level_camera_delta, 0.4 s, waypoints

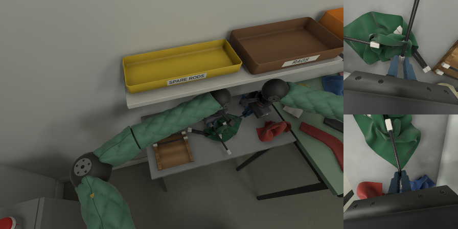R 350 686 421, -13 98 11, -39 -16 91, 7. L 173 700 375, 3 100 1, -91 3 -41, 15. Base. Camera 748, -2 85 52, 100 3 0

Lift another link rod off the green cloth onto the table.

R506494486499504504499 L498495499510500478492 B500500500
